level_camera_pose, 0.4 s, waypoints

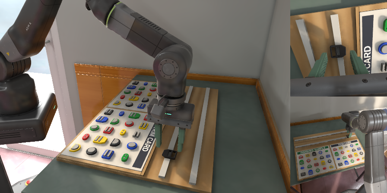R 59 384 505, 0 100 0, -94 0 34, 48. Camera 439, -1 43 90, 100 2 0
R515596376500600500406500534048

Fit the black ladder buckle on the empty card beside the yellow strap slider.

R515602376
